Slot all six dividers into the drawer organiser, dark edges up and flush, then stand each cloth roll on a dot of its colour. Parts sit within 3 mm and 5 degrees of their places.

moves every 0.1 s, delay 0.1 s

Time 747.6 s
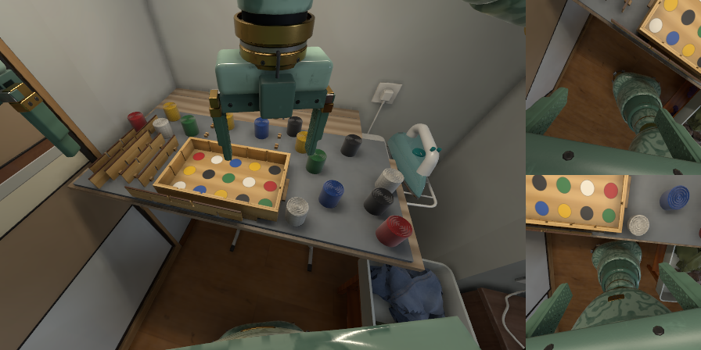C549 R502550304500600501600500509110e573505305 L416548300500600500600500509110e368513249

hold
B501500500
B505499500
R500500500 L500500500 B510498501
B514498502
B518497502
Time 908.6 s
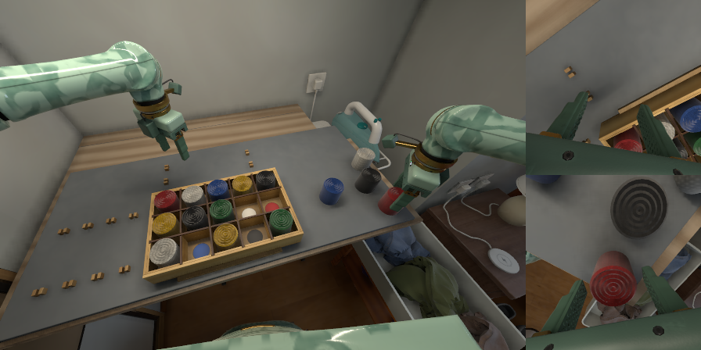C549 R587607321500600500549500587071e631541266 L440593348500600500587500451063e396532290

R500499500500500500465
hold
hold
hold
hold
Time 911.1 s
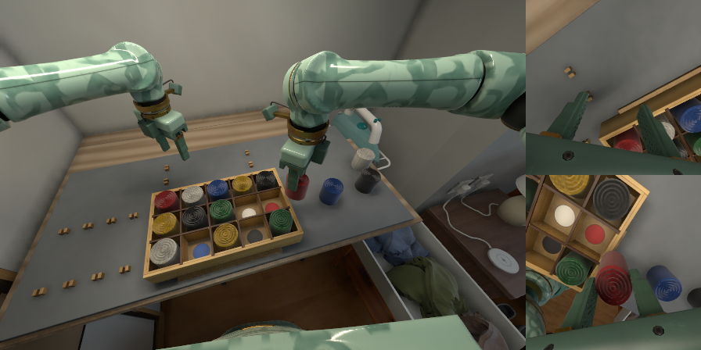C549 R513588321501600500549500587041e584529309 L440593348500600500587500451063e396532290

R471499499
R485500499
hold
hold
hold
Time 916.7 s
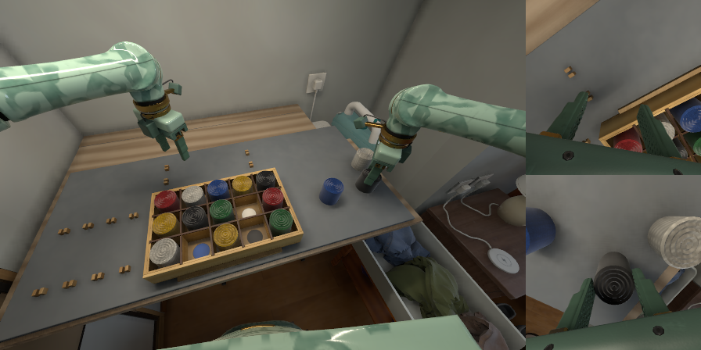C549 R577607340500600500549500587045e621544284 L440593348500600500587500451063e396532290

hold
hold
R499489499
R497477498500500500494
R488467494
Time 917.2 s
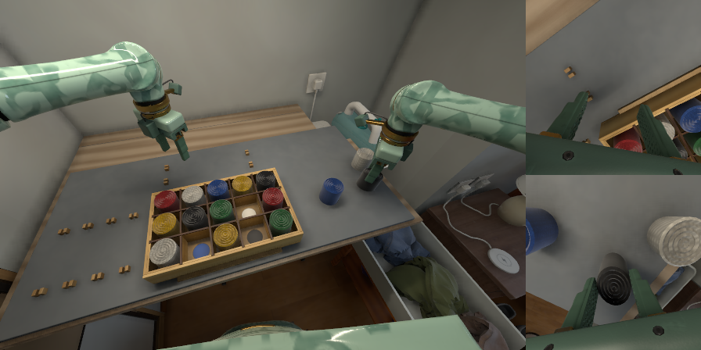C549 R576603339500600500549500587040e621542283 L440593348500600500587500451063e396532290

R477462488
R466467483
R459476480
R455485478
R453491476
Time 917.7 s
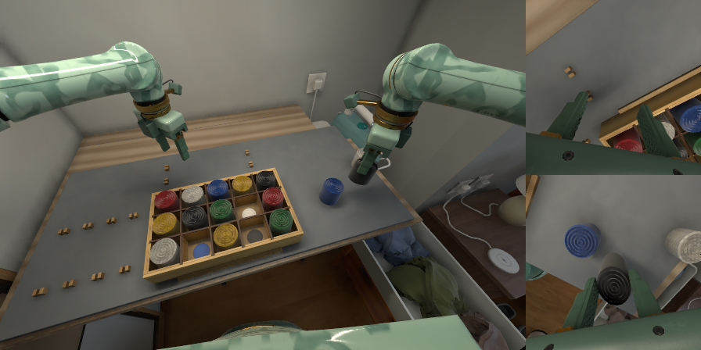C549 R558588331500600500550500587039e616535289 L440593348500600500587500451063e396532290

R453495476
R452498476
R452499476500500500500
R453499477
R453500476
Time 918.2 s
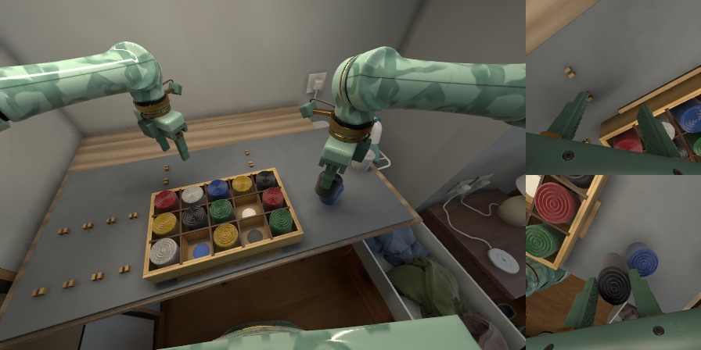C549 R532587318501600501550499587039e601530301 L440593348500600500587500451063e396532290

R452500476
R452499476
R453499476
R453500476
R454501478e453499511
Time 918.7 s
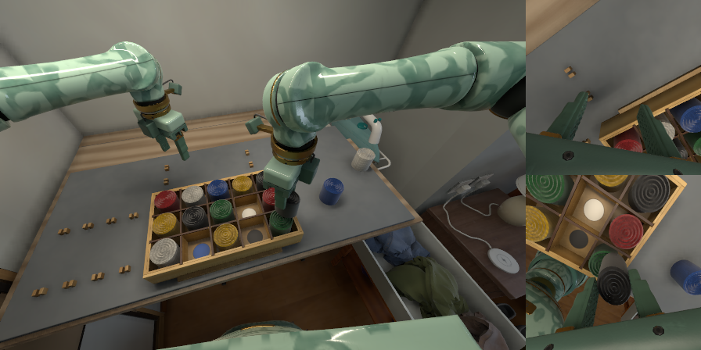C549 R506587306501600500549499587039e577525311 L440593348500600500587500451063e396532290

R463502482
R474502487
R487501493
hold
hold
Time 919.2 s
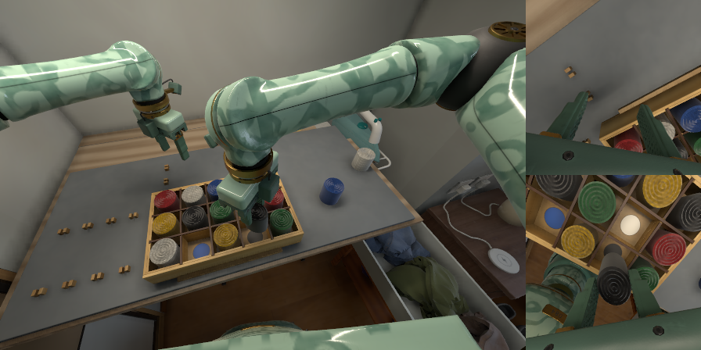C549 R494587300500600500549500587039e565525313 L440593348500600500587500451063e396532290

hold
R497507501
R496516501
R497522500
R499526500
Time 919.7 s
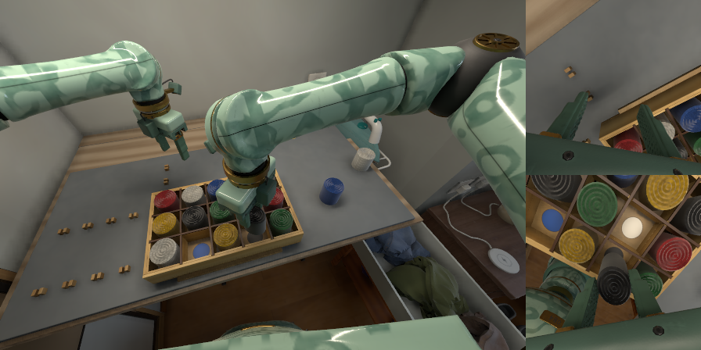C549 R493594300500600500549500587039e563529313 L440593348500600500587500451063e396532290

R500527499
R501524499
R500517499
R500510500
R500505500
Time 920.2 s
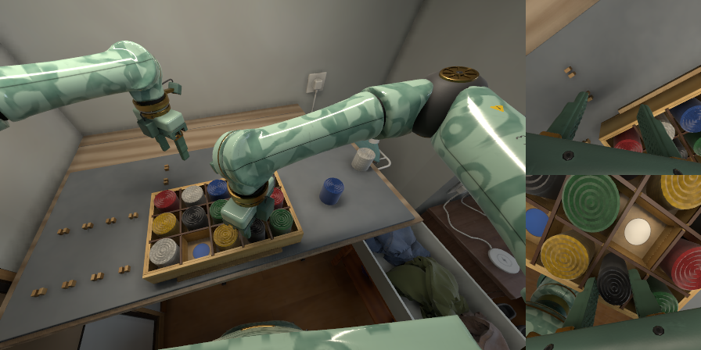C549 R493605301500600500549500587039e562537314 L440593348500600500587500451063e396532290

hold
hold
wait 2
R500500499499500500525
hold
hold
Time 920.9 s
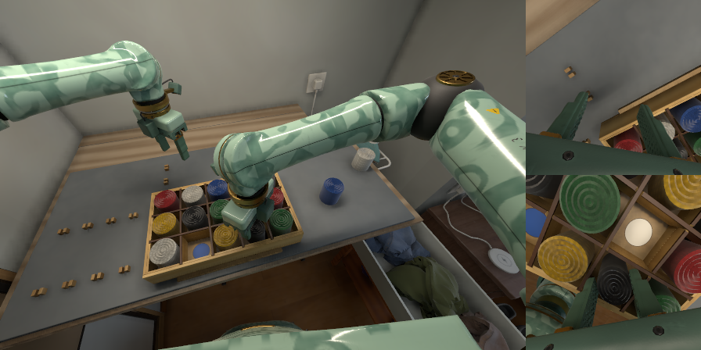C549 R493606300500600499549500587056e563538314 L440593348500600500587500451063e396532290

hold
R500498500
R500489500e503496500
R504481501
R519482509
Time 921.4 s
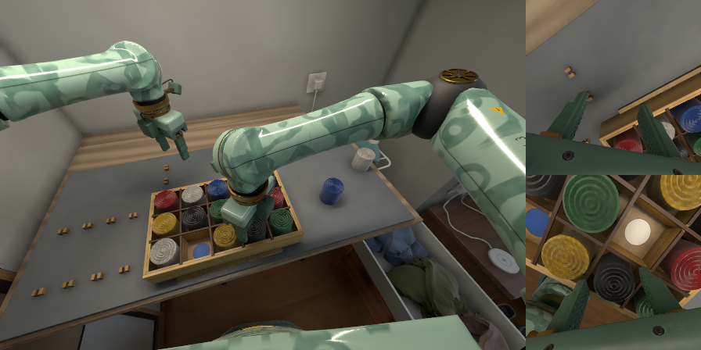C549 R494601301500600500549500587064e564536314 L440593348500600500587500451063e396532290

R535488519500499500503
R543494524
R545497524500500500503
R545499524
R545499525
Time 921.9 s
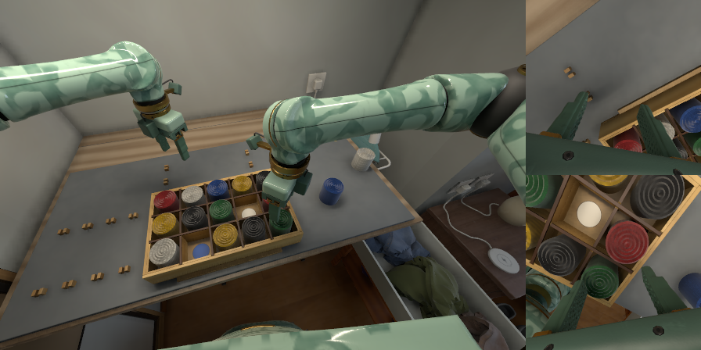C549 R516598313499600500549501587070e587535308 L440593348500600500587500451063e396532290

R545500525
R545500525
R544500525500500500500
R543499524500500500503
R535500519
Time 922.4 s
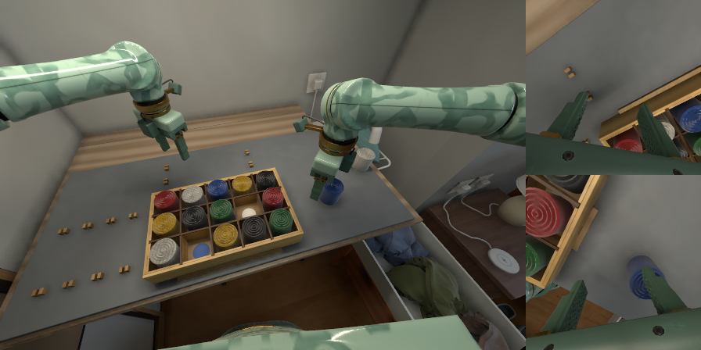C549 R538598325499600499549501587070e603537300 L440593348500600500587500451063e396532290

R524500513
R512500507
R504499502
hold
hold
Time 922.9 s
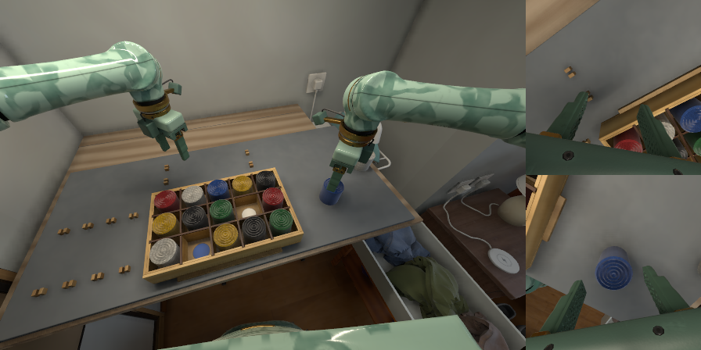C549 R547598330499600499549501587073e610537295 L440593348500600500587500451063e396532290

hold
hold
R501509499
R501518498501500499500
R501519499
R501516499
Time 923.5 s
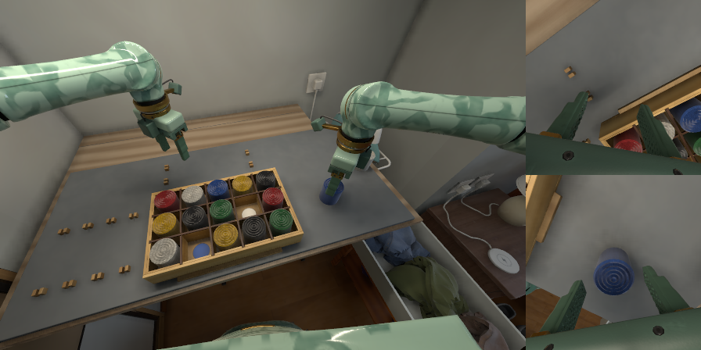C549 R547603330500600500549500587073e609539295 L440593348500600500587500451063e396532290

R500511499
R500506499
hold
hold
R500500500500500500463
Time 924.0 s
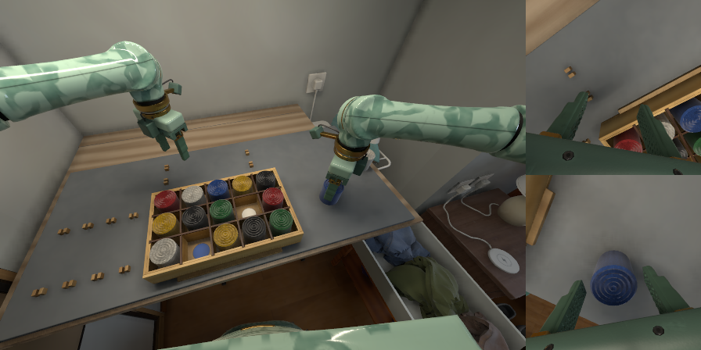C549 R547607330500600500549500587073e609542295 L440593348500600500587500451063e396532290

hold
hold
hold
hold
hold
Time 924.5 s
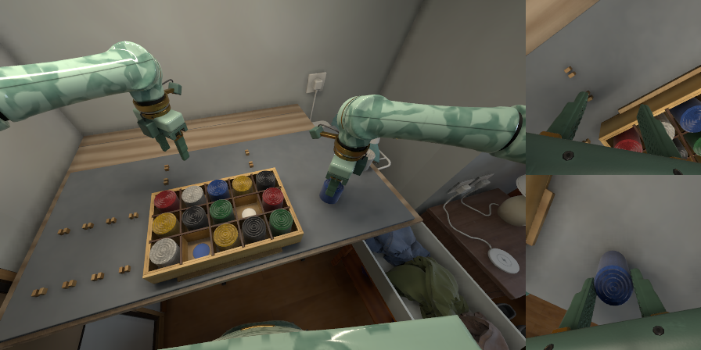C549 R547607330501600500549500587042e609542296 L440593348500600500587500451063e396532290

hold
hold
R499489498500500500493
R496476497500500500504
R487466494
R476462489
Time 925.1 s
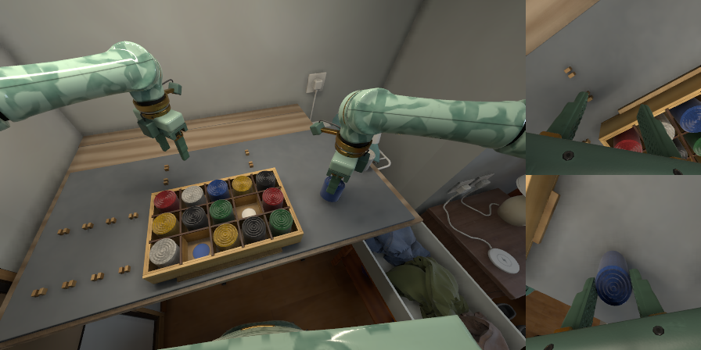C549 R546600329500600500549500587041e608538296 L440593348500600500587500451063e396532290

R465468484
R458477480
R454486478e467489519
R453491477
R452495477
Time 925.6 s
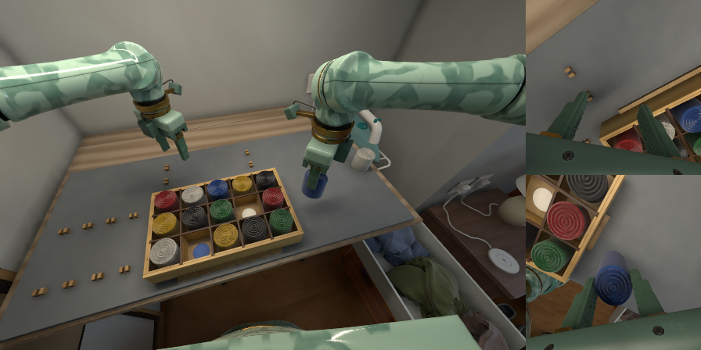C549 R525588320501600500549499587041e592529306 L440593348500600500587500451063e396532290

R452498477
R451499477
R452500477
R452500477
R452499477e451499504
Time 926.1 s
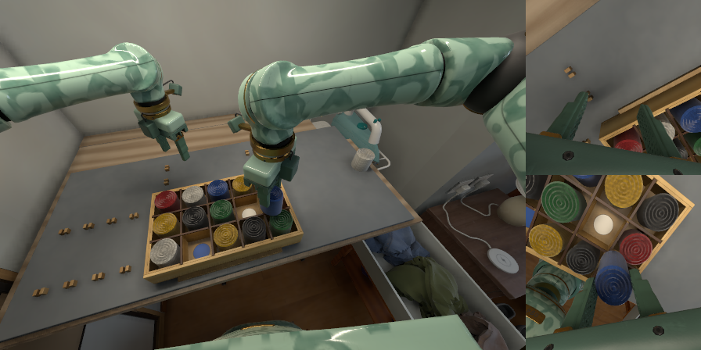C549 R498587308501600500549499587041e566524312 L440593348500600500587500451063e396532290

R451499477
R451500478
R452500478
R453501478
R462502482
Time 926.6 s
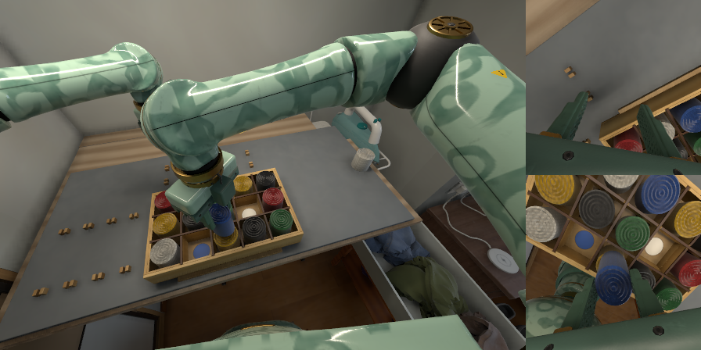C549 R472587296501600500549499587041e538523310 L440593348500600500587500451063e396532290

R473502488
R486501494
hold
hold
hold
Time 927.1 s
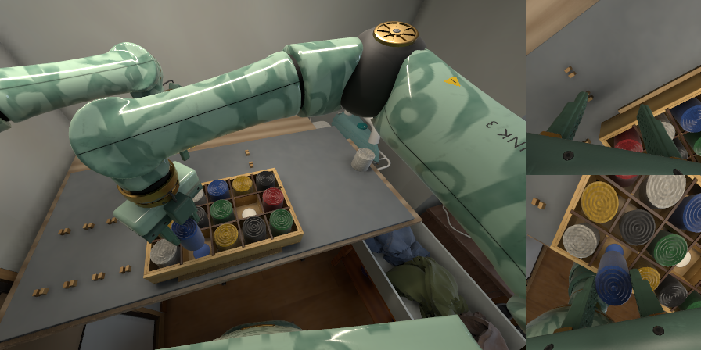C549 R462588291500600500549500587041e531524307 L440593348500600500587500451063e396532290

hold
hold
R500508501499500500500
R500516502
R500523501e497519502
R500526500e498521502
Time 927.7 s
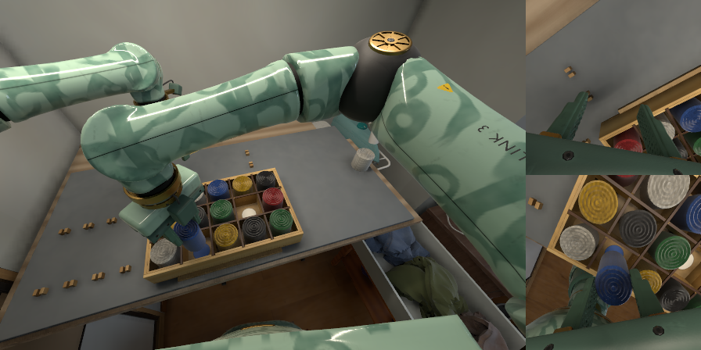C549 R462593292500600499549501587041e531529308 L440593348500600500587500451063e396532290

R501527499e497520501
R501524499e497516500
R500517499e498512500
R500510499e499508500
R500504500e499504500
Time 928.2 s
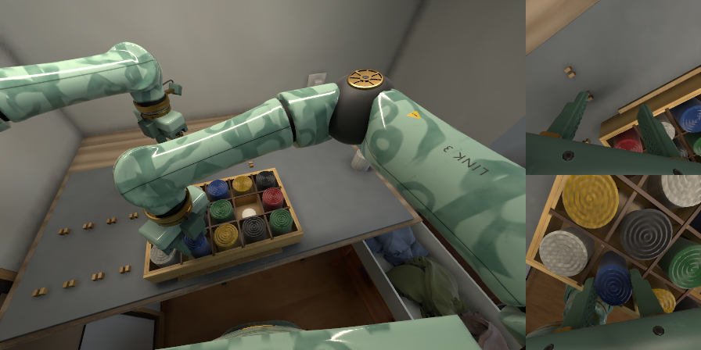C549 R462605292500600499549501587041e530536308 L440593348500600500587500451063e396532290

R500502500e500502500
Re500502500
R501500499
hold
hold
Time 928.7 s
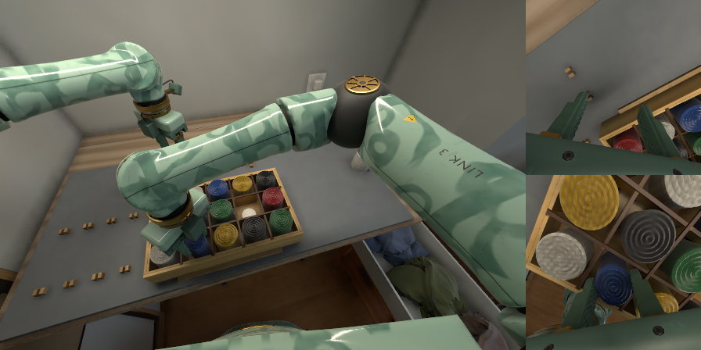C549 R462606292500600499549500587041e531537308 L440593348500600500587500451063e396532290

R500500499500500499522
hold
hold
hold
R501498500
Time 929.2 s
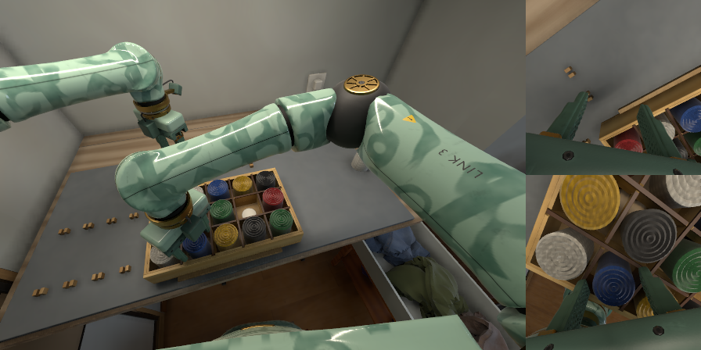C549 R462606292501600499549500587063e530537308 L440593348500600500587500451063e396532290

R501488500
R503479501
R518479511
R536485521
R546492527
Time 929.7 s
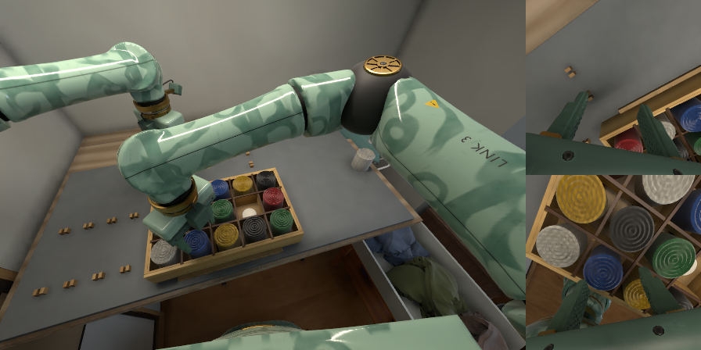C549 R468599295501600500549500587063e534532310 L440593348500600500587500451063e396532290

R548497528500501500503
R548499528
R548499528e549504502
R548499529e549507499
R548500529
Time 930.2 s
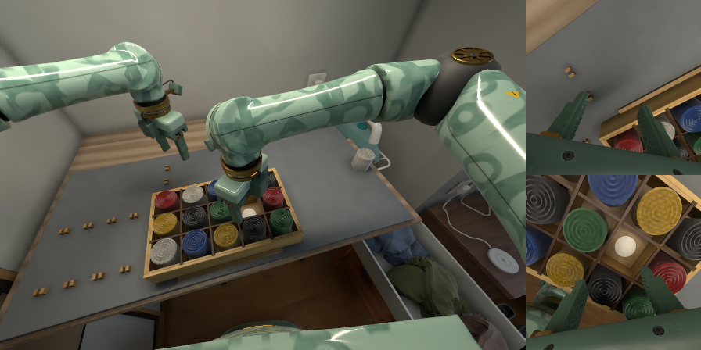C549 R496597312500600500550500587066e567532313 L440593348500600500587500451063e396532290

R547501528
R547500528500500499503
R548500528
R548500528
R548500528
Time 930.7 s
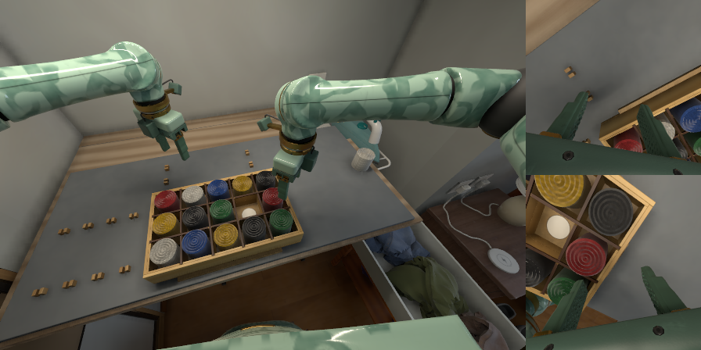C549 R521597327500600499549500587069e590534307 L440593348500600500587500451063e396532290

R547500528500500500503
R547500528
R547500528
R547499528
R546499528
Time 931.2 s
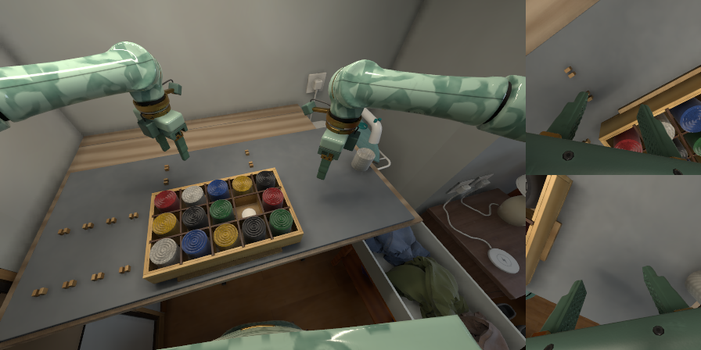C549 R547597342500600499549501587072e604537299 L440593348500600500587500451063e396532290

R546500528
R547500528
R547501528
R545502527
R536504522
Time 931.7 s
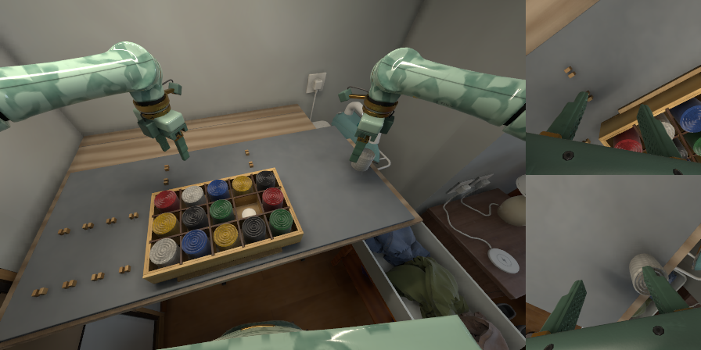C549 R573598357500600498549501587072e609539296 L440593348500600500587500451063e396532290

R525506515
R512504507
hold
hold
hold
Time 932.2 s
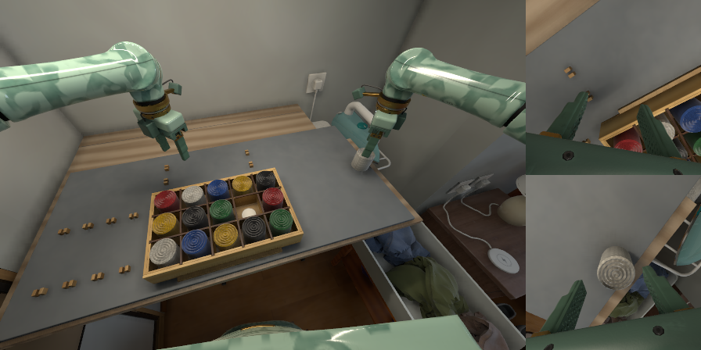C549 R580599361501600499549501587072e609541296 L440593348500600500587500451063e396532290

R502507501502500500500
R503514502
R502516500
R500513500
R500509500
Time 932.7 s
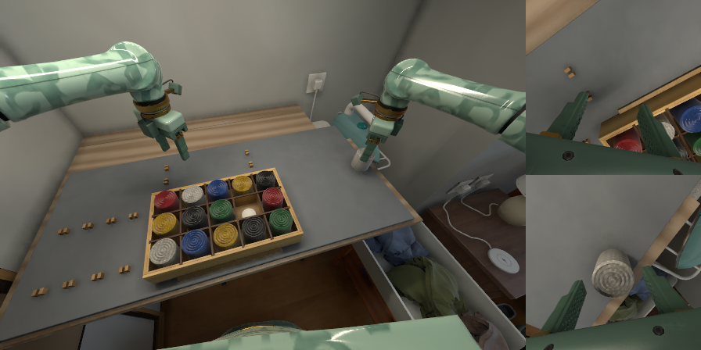C549 R581605362501600500549499587072e609544296 L440593348500600500587500451063e396532290

R500505499
R500502499
hold
hold
R499499500501500500464
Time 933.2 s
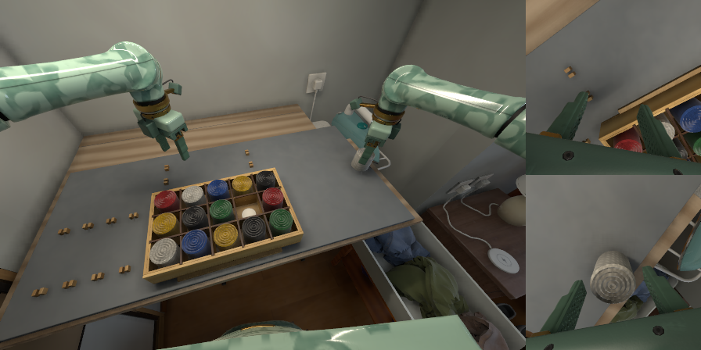C549 R581607362501600500549499587072e609545296 L440593348500600500587500451063e396532290

hold
R500500499
hold
hold
hold
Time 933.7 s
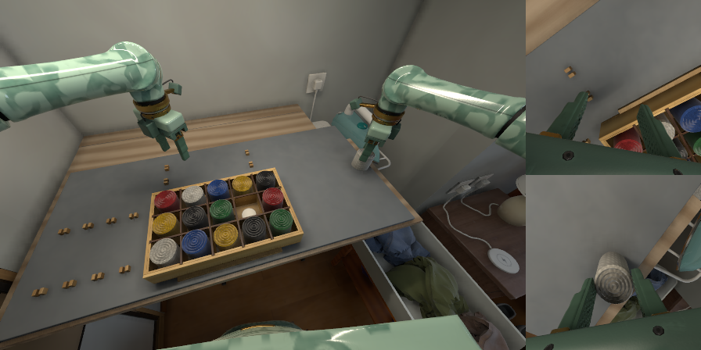C549 R580607362501600501549498587043e609545296 L440593348500600500587500451063e396532290

hold
hold
hold
R500489499499500500495
R497478498
R488467494
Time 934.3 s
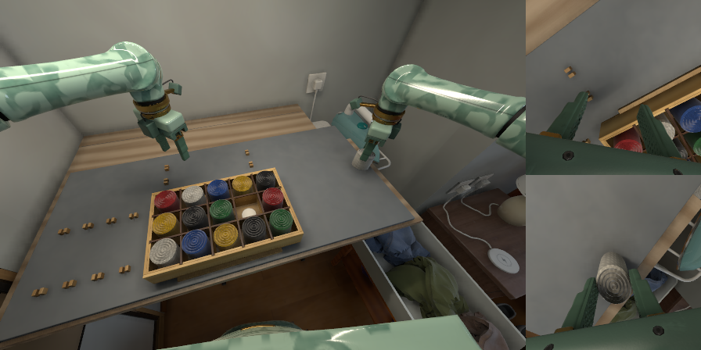C549 R580604362501600501549499587040e609543295 L440593348500600500587500451063e396532290

R477462488
R467467482
R460476479
R456485477
R453491476499500501500
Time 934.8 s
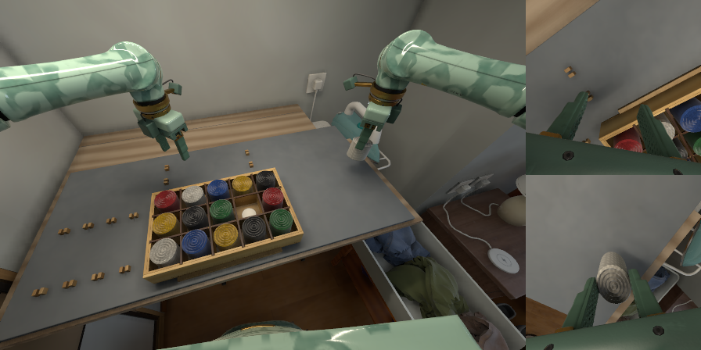C549 R567589355501600501549498587039e609536296 L440593348500600500587500451063e396532290

R453495475
R453498475
R453499476
R453499476499500500500
R453499475
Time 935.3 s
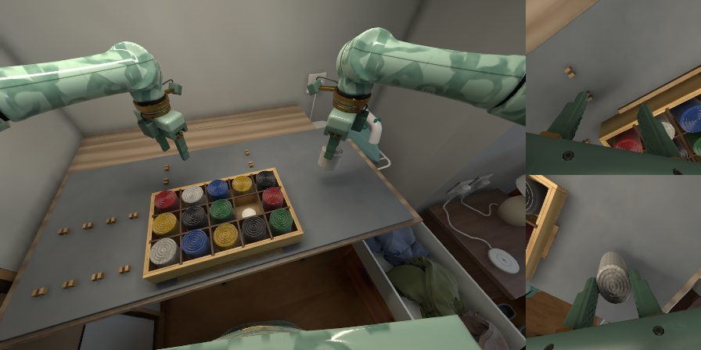C549 R539587341500600501550499587039e598531303 L440593348500600500587500451063e396532290

R453499475
R454500476
R454500476499500501500
R454499476
R453499476
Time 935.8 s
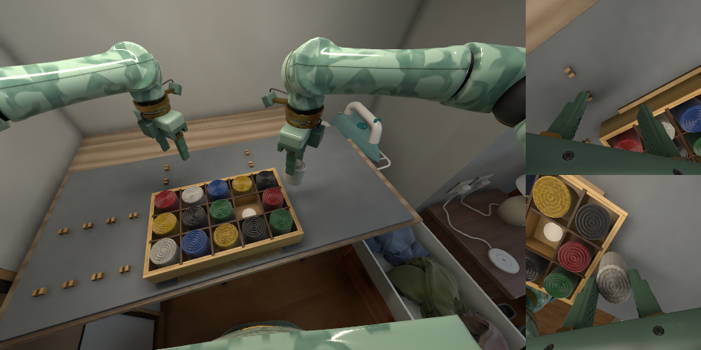C549 R516587330500600500550500587039e584528309 L440593348500600500587500451063e396532290

R454500476
R456501477
R465502481
R475503487
R487502493
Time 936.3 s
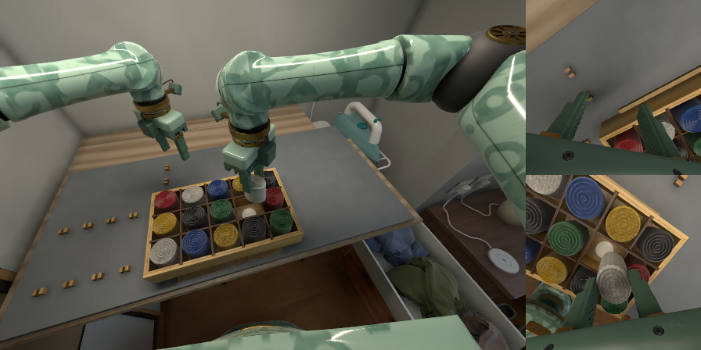C549 R491588317500600500550500587039e562526313 L440593348500600500587500451063e396532290

hold
hold
R501499500
hold
hold
